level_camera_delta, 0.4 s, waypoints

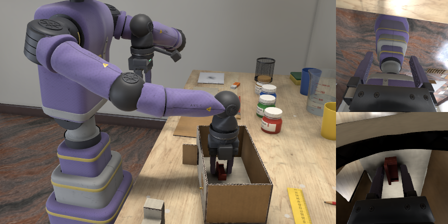R 127 463 611, 0 100 0, 100 0 -1, 30. L -76 324 836, 0 100 0, -23 0 -97, 68. Camera 1246, -1 44 90, 100 2 0

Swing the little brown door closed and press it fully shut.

R491407506500500495500 L500500500
